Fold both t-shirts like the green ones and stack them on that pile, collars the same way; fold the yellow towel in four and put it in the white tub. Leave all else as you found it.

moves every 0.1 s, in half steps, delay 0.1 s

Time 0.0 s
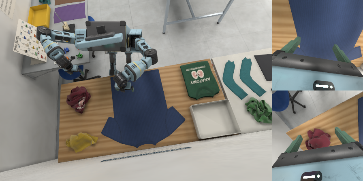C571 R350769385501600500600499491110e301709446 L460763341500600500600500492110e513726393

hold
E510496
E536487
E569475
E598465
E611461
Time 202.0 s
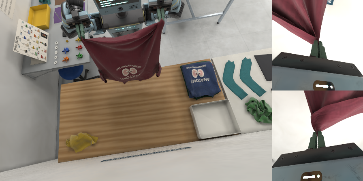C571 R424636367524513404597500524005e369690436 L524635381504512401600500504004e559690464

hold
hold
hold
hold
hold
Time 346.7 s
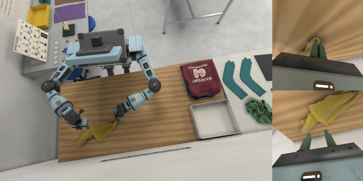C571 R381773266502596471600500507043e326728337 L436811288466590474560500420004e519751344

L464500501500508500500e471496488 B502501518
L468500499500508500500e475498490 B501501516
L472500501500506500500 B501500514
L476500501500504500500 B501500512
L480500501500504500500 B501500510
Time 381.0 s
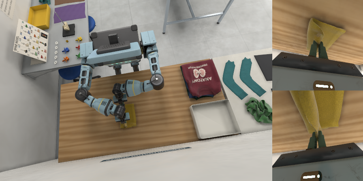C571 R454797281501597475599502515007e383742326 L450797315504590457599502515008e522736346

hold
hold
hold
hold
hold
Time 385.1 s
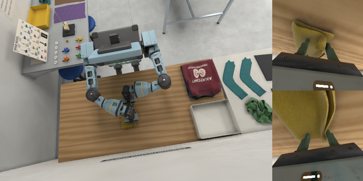C571 R468810280499597475599505516054e400749327 L464810315502590456599505515055e537744349

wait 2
R506498501500500502500 L506496503500500502500
R514496502499502504500 L511494506499500504500
R524494504499502506500 L519494509499500506500
R530496504499500506500 L525494512499500508500
R534498505499500504500 L529496510
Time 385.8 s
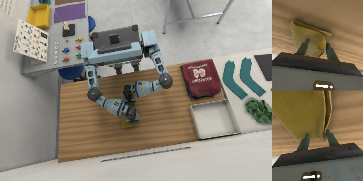C571 R471809281496597475599508515054e404748328 L466809316500590456599507515055e541744350

R534500505 L531500509e532494513
R532502505 L531504507e530494513
R532506505 L533506507e530498515
R534508505 L533508507
R533508507498500498500 L531508507502500498500
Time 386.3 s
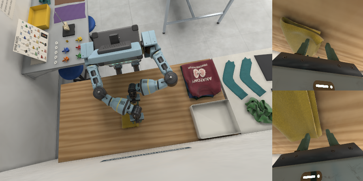C571 R480810282495597475598509515054e415749331 L474809319498589455598510515055e550744354

R525506506 L526508504
R516504502500500498500 L518506501500500498500
R508502501
L502500500
hold
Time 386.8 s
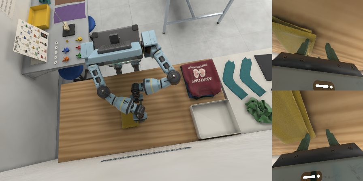C571 R486811283496597475599508515054e421750333 L480811319499590456599509515055e555744356

hold
hold
R506476499500500498500 L508480501500500500508
R510454500501498496500 L514460502500502498500
R502442500501498494500e489464490 L508456501501512496500
R488446500 L498466502501524494500e509468505
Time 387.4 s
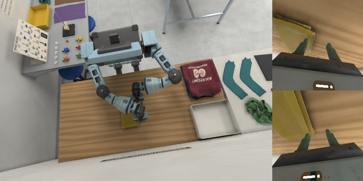C571 R487805283498597475599506516054e421748333 L482805320499590456599507513063e557742357

R470448496501500496500 L490472500501532494500e505470505
R460456496501500494500 L486478500503534494500
R450460497 L484482500503534494500
R446466498501500496500 L482488501501534494500
R443468500501500496500 L482492501501534494500
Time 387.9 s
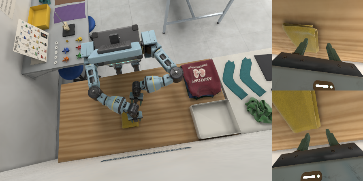C571 R477792282502597475599502516054e408740329 L479799320491591459599502483063e558735358

R443470504 L482498499501534492500
R438470507500502498500 L478500499499534492500
R434470508498500498500e426482497 L476500498499534494500e489490494
R426472511496500499500e421480502 L476500498499534494500e487488492
R423474515 L474500498499534494500
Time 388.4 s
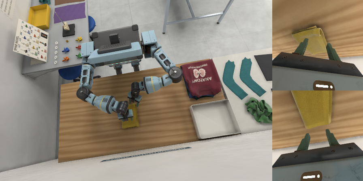C571 R460783284505596474599499516054e389736326 L473798320484592463588496453063e556734357

R421476514498500500500 L474500498499534494500
R421480514498500500500 L474500498499534494500
R423484517 L474500498497534493500
R424486519498500500500 L476500498497534493500
R426488519e427490526 L478502499497534493500
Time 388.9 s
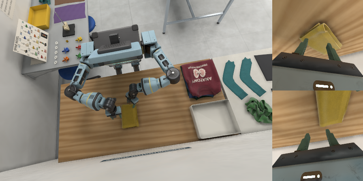C571 R439778288505596471599499516054e367734330 L466799319479592467568490427063e552733355

R426492519 L478504499495534495500
R428492524 L478508499495534495500
R427494526 L480512499495534495500e487498494
R427494528 L480514497495534495500e487498494
R431496528 L480512497495532495500e489504494
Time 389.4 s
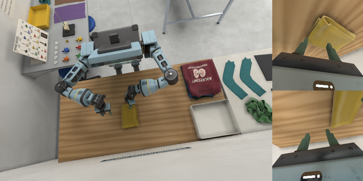C571 R419775295505595470599499516054e347734338 L460801319473592471540483410063e548733353

R446498522 L484510500497526495500
R463500515 L490508499496518497500
R483502508 L496506499
R496500501 L500502500500502500500
hold
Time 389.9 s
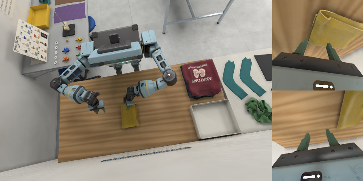C571 R408775299505595470599499516054e336734346 L457803318471592473523480405063e546734352

hold
R500500500
hold
L500508500500500500493
L502524502
L501536504
L501540504
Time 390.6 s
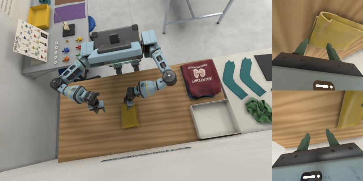C571 R408775299505595470599499516054e336734345 L457806319471592474523480405063e545735352

L499530504
L500514502
hold
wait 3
L498506500
L496518497
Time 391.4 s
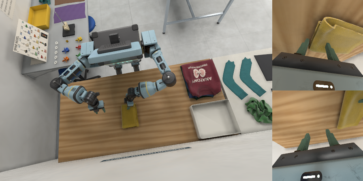C571 R408775299505595470599499516054e336734345 L457811320471592474523480405056e545739352

L496524497500500498500
L496516497
L496508499
L498506500
L498506498
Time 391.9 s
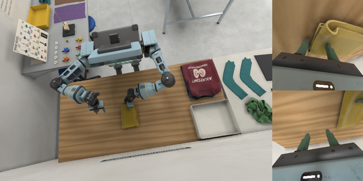C571 R408775299505595470599499516054e336734345 L456815319472592474523480405056e544742351

hold
hold
hold
hold
L498506498
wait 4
L499508496500500500460
L501508492500500502460
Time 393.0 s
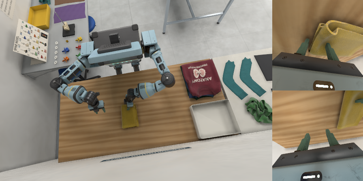C571 R408775299505595470599499516054e336734345 L456815319472592474523480405056e543742351

L502506488500500502460
L501506490500500500490
L503508492500500498490
L503510492502500498492
L504508488502500500490
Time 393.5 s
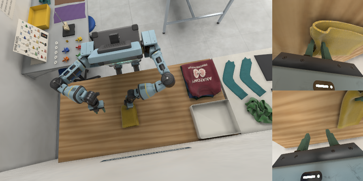C571 R408775299505595470599499516054e336734345 L457815316471592473522479405021e543742351

L503510490502500500494
L505508491502500500493
L505508495502500500494
L503510496500500498495
L502508498500500498495
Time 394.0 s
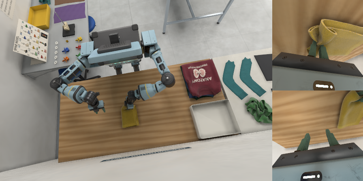C571 R408775299505595470599499516054e336734345 L457815315471592474522480405011e544742351

L502508498502498500495
L502510498502498500500
hold
hold
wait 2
L505488495
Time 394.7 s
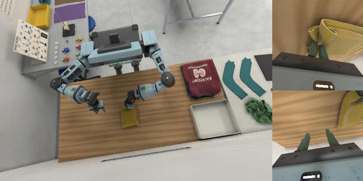C571 R408775299505595470599499516054e336734345 L457815315471592474522480405010e544742351

L505464491
L505440482502500500500
L504422476504500501500
L507418467506500501500
L510420461506500501500
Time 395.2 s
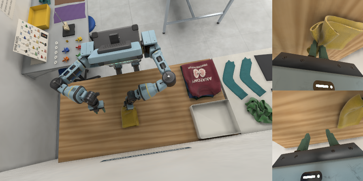C571 R408775299505595470599499516054e336734345 L458803311471593476523482404010e545737351

L511422453506494501500e492464501
L512422447506488503500e488462500
L514426446506484503500
L518430446506482501500
L521438453506478503500
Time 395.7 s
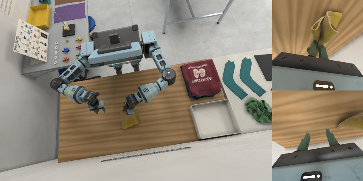C571 R408775299505595470599499516054e336735345 L462782298471593479530488405010e542728351

L522450463504474503500
L525456469502468502500
L526460472501464504500
L528462472501464504500e501472508
L530466474501464504500
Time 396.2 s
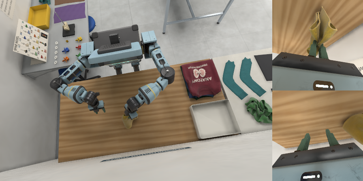C571 R408775299505595470599499516054e336735345 L468768288474593475553492416010e540722352

L530470478499464504500
L531474480500464502500
L533476485502464502500
L534480487501464504500
L536480487499464504500
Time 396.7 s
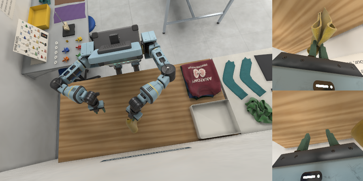C571 R408775299505595470599499516054e336735345 L476760282481593468578495438010e541716354

L536482487498464502500
L536482487498464502500e505480509
L538482488500464502500e503480509
L540482490499464504500e505484507
L540486490497464504500e509486509
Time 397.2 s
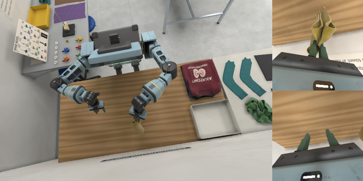C571 R408775299505595470599499516054e336735345 L486755279490592463594497467009e543712356

L540486492498464502500
L542490492500464502500
L544490492500464502500
L543492494500466502500
L533496497498472502500
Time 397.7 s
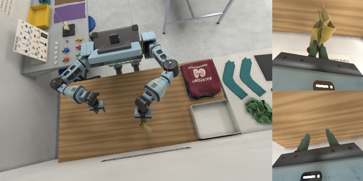C571 R408775299505595471599499516054e336735345 L498751276501592460600499500009e545709358

L523498497498480502500
L512500500500490500500
hold
hold
hold
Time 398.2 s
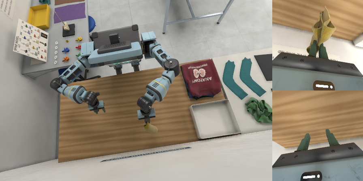C571 R408775299505595470599499516054e336735345 L503751276506591460599500515009e546709359

hold
hold
hold
hold
hold
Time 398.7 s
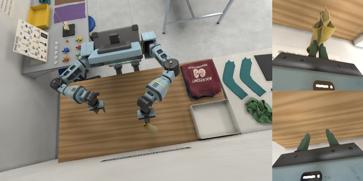C571 R408775299505595470599499516054e336735345 L503751276506592460599500515009e546709359

hold
L500498500500498502500
hold
hold
hold
